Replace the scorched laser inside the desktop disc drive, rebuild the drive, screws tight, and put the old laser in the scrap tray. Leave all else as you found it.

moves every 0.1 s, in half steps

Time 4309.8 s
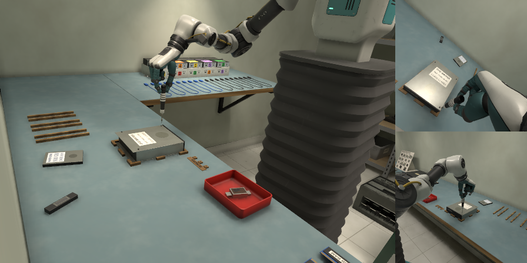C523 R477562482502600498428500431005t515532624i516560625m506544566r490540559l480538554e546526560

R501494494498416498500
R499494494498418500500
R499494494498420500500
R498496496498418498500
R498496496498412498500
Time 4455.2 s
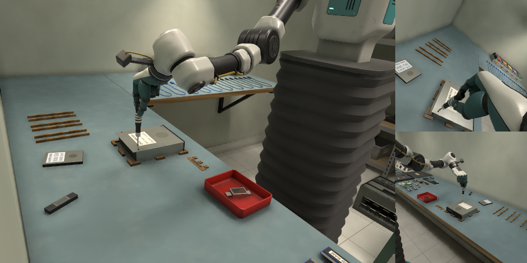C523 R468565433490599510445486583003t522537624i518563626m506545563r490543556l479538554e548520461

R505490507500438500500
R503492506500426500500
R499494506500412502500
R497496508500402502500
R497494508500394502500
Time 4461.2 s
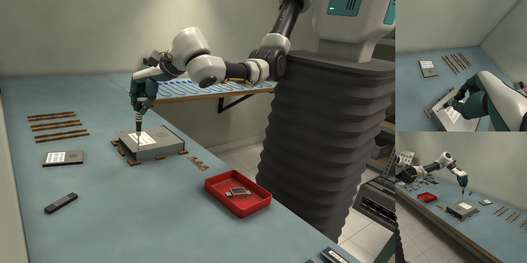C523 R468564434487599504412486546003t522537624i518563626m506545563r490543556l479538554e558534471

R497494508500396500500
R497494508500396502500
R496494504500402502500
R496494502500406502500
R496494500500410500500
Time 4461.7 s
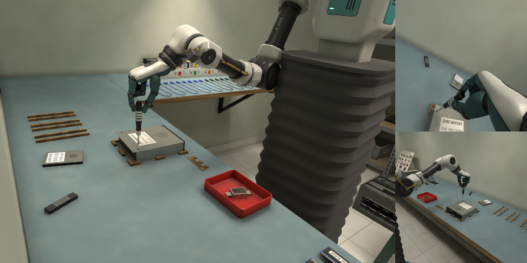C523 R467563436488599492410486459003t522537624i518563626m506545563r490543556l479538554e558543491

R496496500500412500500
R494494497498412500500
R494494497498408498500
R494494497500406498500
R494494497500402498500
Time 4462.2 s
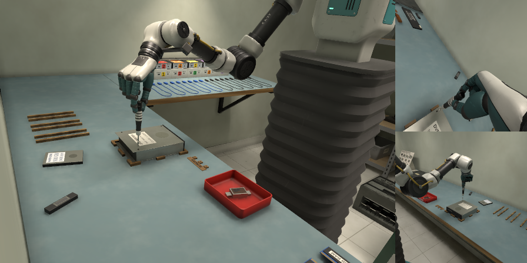C523 R465563435497599486468486406003t522537624i518563626m506545563r490543556l479538554e539537505

R496494496500404498500
R498492496500420498500
R501492494500438498500
R502494496500446498500
R502494496500452498500
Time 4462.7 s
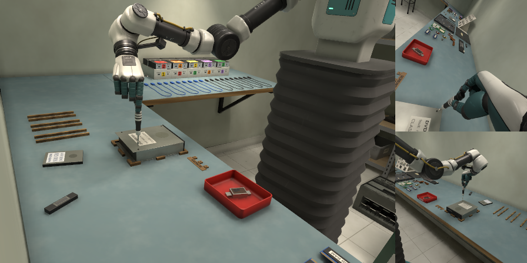C523 R464563434507599488534486407003t522537624i518563626m506545563r490543556l479538554e522519494

R502492498500470500500
hold
hold
hold
hold
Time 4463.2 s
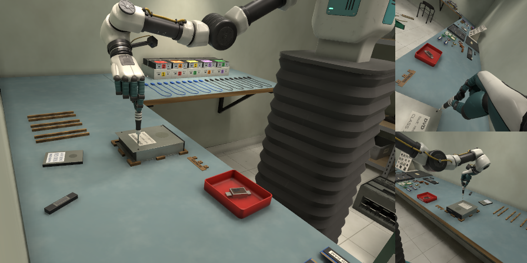C523 R464563434509599489546486413003t522537624i518563626m506545563r490543556l479538554e519513489

R504504500500500500500
R506510499
R506510499
R504506500
hold
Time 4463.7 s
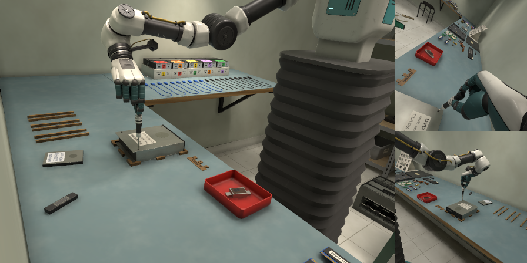C523 R465565433509599489546486413003t522537624i518563626m506545563r490543556l479538554e519513488

hold
R504500502500520500500
R504500504500540500500
R507500507500548500500
R507500505500550500500
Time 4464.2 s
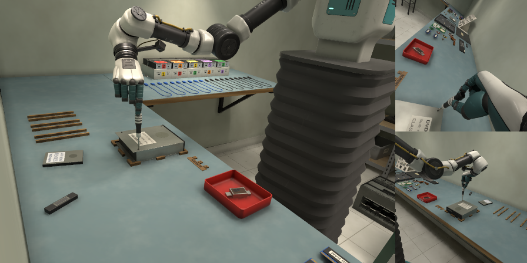C523 R465565434506599487526486404002t522537624i518563626m506545563r490543556l479538554e524523496

R507502505500566500500
R508500503500584500500
R512500503500594502500
R512500501500594502500
R512500501498592502500
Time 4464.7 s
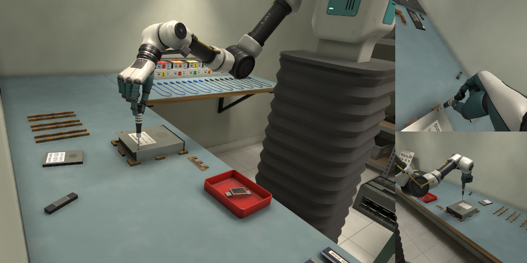C523 R466565435496599486456486411003t522537624i518563626m506545563r490543556l479538554e542539504

R510500501500590500500
R510500499500590500500
R510500497502592500500
R510500497502590500500
R509500495502594500500
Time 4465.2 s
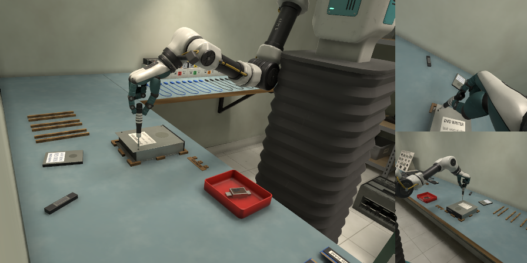C523 R467565435488599493405486471002t522537624i518563626m506545563r490543556l479538554e560543488

R509502493502600500500
R509502491502606500500
R507500491502606500500
R505502491502600500500
R503502492502586500500
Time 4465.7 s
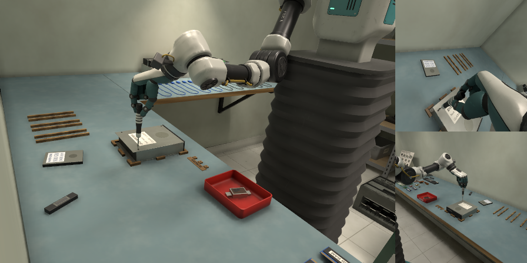C523 R468565434487599505419486557002t522537624i518563626m506545563r490543556l479538554e556532468

R503500494502572500500
R502500496502562500500
R504496498502540500500
R506492501500512498500
R504490502500476498500
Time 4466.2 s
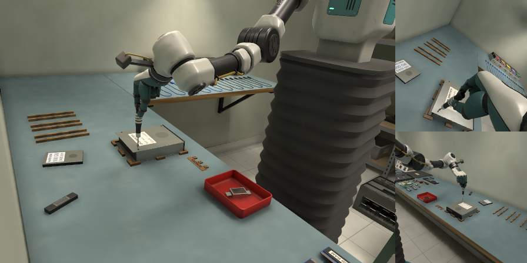C523 R469565433490599511450485586003t522537624i518563626m506545563r490543556l479538554e546518459

R504490504500450500500
R505490507500436500500
R503490508500424500500
R501494508500412502500
R499496508500402502500
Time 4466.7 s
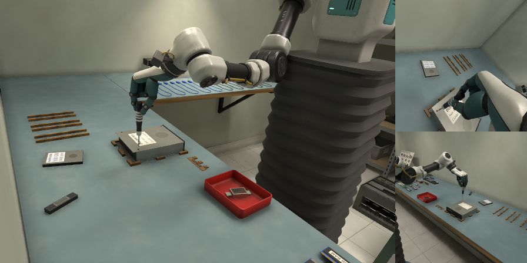C523 R468564434486599504410486542003t522537624i518563626m506545563r490543556l479538554e559535472

R497494508500396502500
R495492506500398502500
R496494504500402502500
R496494502500406500500
R496494500500410500500
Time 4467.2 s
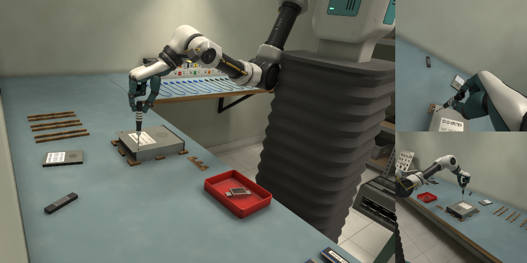C523 R467564436488599492412485456003t522537624i518563626m506545563r490543556l479538554e558544492

R494494499500410500500
R494496497500410498500
R494494497500408498500
R496496498500408498500
R496496498500408498500
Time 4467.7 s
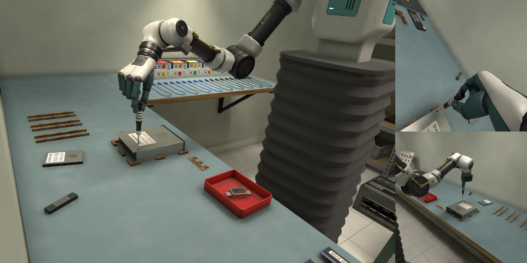C523 R466564435497599486472486405003t522537624i518563626m506545563r490543556l479538554e538536505

R495494495500408498500
R496492496498422498500
R500492496498440498500
R502494496500448498500
R502492496500452500500
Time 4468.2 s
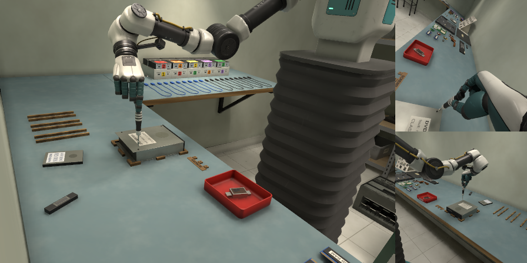C523 R465563434508599487536485408003t522537624i518563626m506545563r490543556l479538554e522519493

R504492498500468500500
hold
hold
hold
hold
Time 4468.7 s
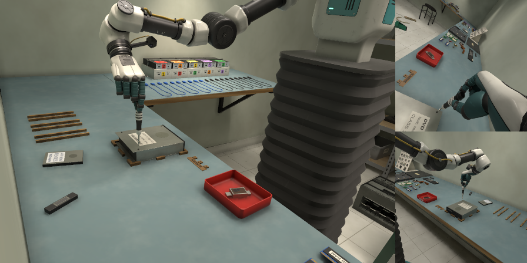C523 R465563434509599488548485414003t522537624i518563626m506545563r490543556l479538554e518512489

R502504500
R502512500
R502510500
R502504500
hold
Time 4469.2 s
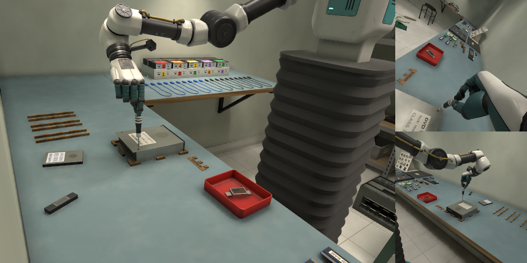C523 R464565434509599488548485414002t522537624i518563626m506545563r490543556l479538554e518511488

R504500500
hold
hold
R504500502502516502500
R506500503502534500500
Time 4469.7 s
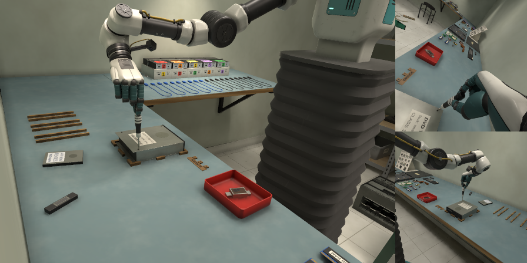C523 R464565433508599488545486412002t522537624i518563626m506545563r490543556l479538554e519513489

R507498507500544500500
R507498507500544500500
R507500505500554500500
R508500503500572500500
R510500503500584500500
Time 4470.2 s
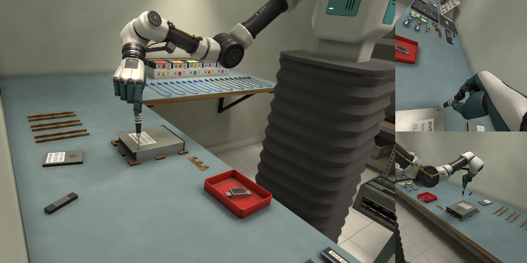C523 R464565435502599486499486401002t522537624i518563626m506545563r490543556l479538554e530530502

R512500503500590500500
R512500503500592502500
R512500501500594502500
R510498501500592502500
R510498499500592500500
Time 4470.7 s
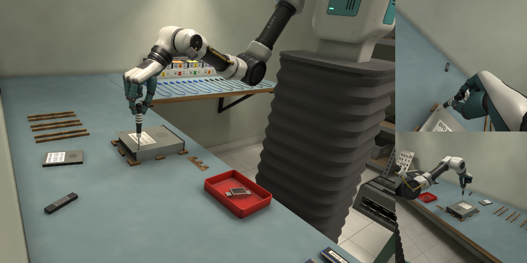C523 R466565436491599488427486433003t522537624i518563626m506545563r490543556l479538554e552543499

R508500497500592500500
R508500497502592500500
R511500495502598500500
R511500493502604500500
R507500491502608500500
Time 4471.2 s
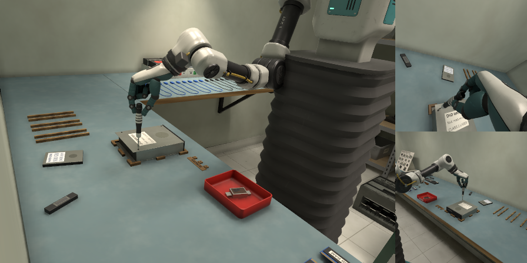C523 R468565435486599498402487513003t522537624i518563626m506545563r490543556l479538554e562540479

R505500491502606500500
R505500493502596500500
R505498494502580500500
R502498496502570500500
R502496498502554500500
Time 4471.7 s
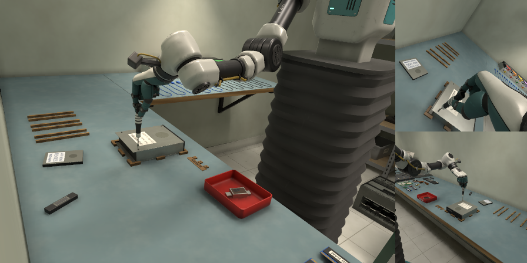C523 R468565433489599509441486580002t522537624i518563626m506545563r490543556l479538554e549522462

R504494500502528500500
R504492500500496500500
R504490502500464500500
R505490507500442498500
R505490509500432500500
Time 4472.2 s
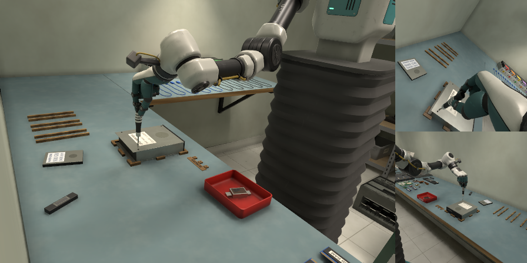C523 R468564434489599509432486572003t522537624i518563626m506545563r490543556l479538554e552526464

R501492506500418502500
R499494506500404500500
R497494508500396500500
R495494507500394502500
R495494506500398502500
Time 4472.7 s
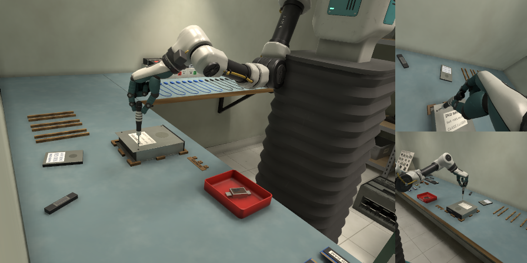C523 R467564435487599497401487497003t522537624i518563626m506545563r490543556l479538554e562541481

R496494504500404502500
R494494501498408500500
R494496499498410500500
R494496497500408500500
R496494498500408498500
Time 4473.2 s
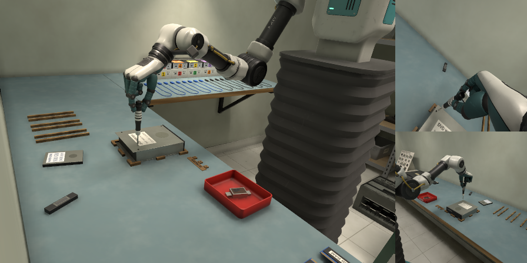C523 R466563435492599488436486424003t522537624i518563626m506545563r490543556l479538554e548542501

R496494498500404498500
R494494495500404498500
R495496495500404498500
R496494496498418498500
R500492496498436498500
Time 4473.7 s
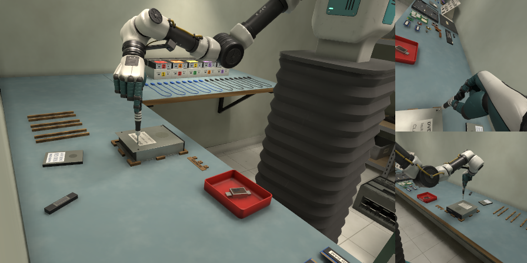C523 R464564434504599487513486402003t522537624i518563626m506545563r490543556l479538554e527527500

R502492496500446498500
R502494496500450500500
R502494496500460500500
R504494498500480500500
R504494500500494500500
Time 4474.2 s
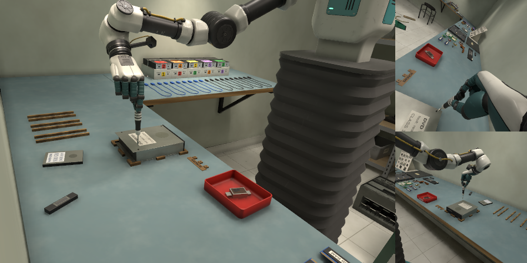C523 R464563433509599488548486414003t522537624i518563626m506545563r490543556l479538554e518511488

hold
hold
hold
R504502500
R504508500
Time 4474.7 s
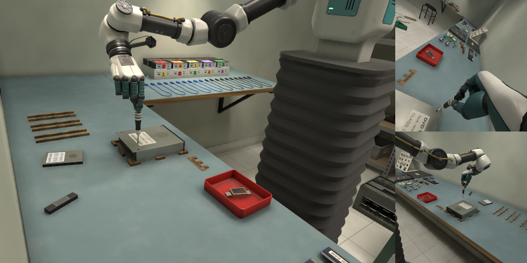C523 R464563434509599489549486414003t522537624i518563626m506545563r490543556l479538554e518511488

R504510500
R504506498
hold
R504498500
hold
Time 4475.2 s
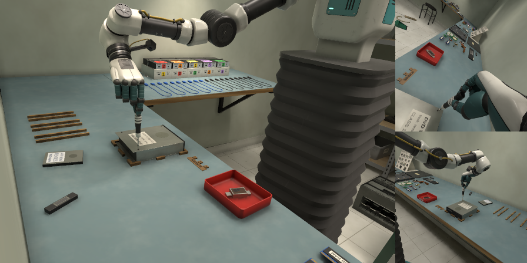C523 R464565433509599489549486414002t522537624i518563626m506545563r490543556l479538554e518510487

hold
R504498502500516500500
R504498504500534500500
R507498507500542502500
R507498505500544500500
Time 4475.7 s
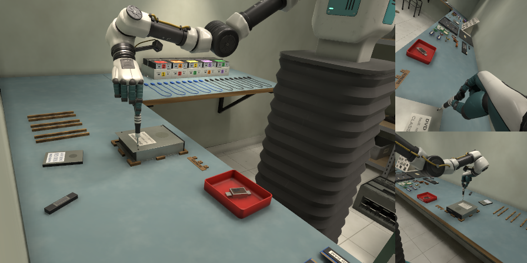C523 R464565434506599487531486406003t522537624i518563626m506545563r490543556l479538554e523520495

R506500503500552500500
R506500503500568500500
R510498503500584500500
R512498503500590500500
R512500503500590502500
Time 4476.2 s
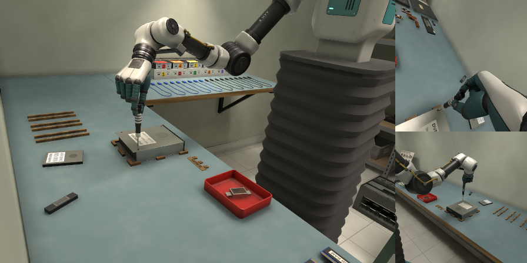C523 R465565435498599486469486406003t522537624i518563626m506545563r490543556l479538554e538537505

R510500501500590502500
R510498499500590500500
R508498497500590500500
R508500497502590500500
R508500497502590500500
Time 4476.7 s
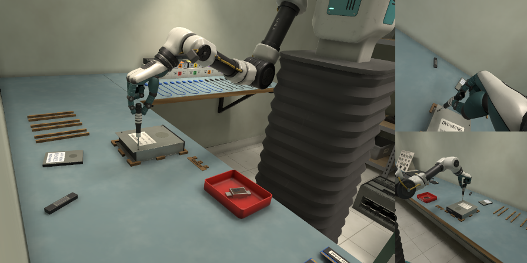C523 R466565436489599491411486457002t522537624i518563626m506545563r490543556l479538554e558544492

R511500495502596500500
R509500493502604500500
R507500491502608500500
R505500491504606500500
R505500491502598500500
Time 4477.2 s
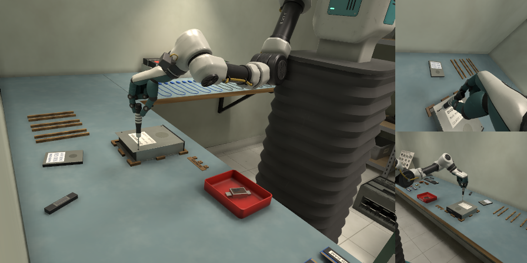C523 R468565435487599503412487545002t522537624i518563626m506545563r490543556l479538554e558534471

R505500493502582500500
R503500494502570500500
R502498496502560500500
R504494500502536498500
R504490502500508498500
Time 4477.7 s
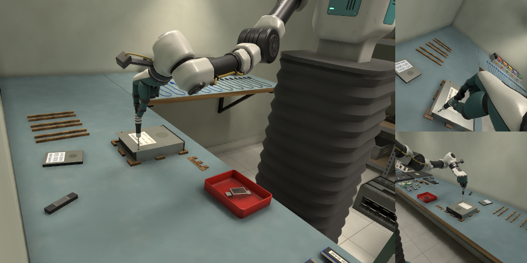C523 R468565433491599511450486586003t522537624i518563626m506545563r490543556l479538554e546517459

R504490502500474500500
R504490504500448500500
R505490507500436500500
R503490506500424502500
R501494506500410502500
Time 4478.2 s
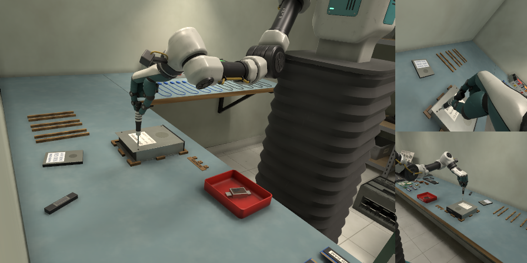C523 R468564434487599506418486555003t522537624i518563626m506545563r490543556l479538554e556532468

R499496508500400500500
R495494507500396500500
R495494506500398502500
R496494504500404502500
R496494502500406502500
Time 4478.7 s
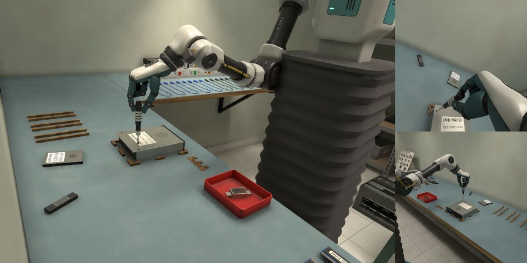C523 R467564436487599494406486470003t522537624i518563626m506545563r490543556l479538554e559543488

R496494500500408500500
R496494500500408498500
R494494497498408498500
R494494497498406498500
R494494497498404498500
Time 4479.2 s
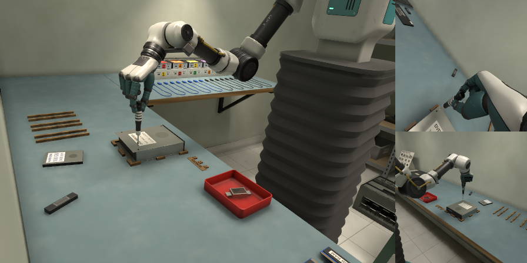C523 R465563435496599487460486409003t522537624i518563626m506545563r490543556l479538554e541538504

R494494495500406498500
R496494496500412498500
R499492494498426498500
R500492496498442500500
R502494496500450500500
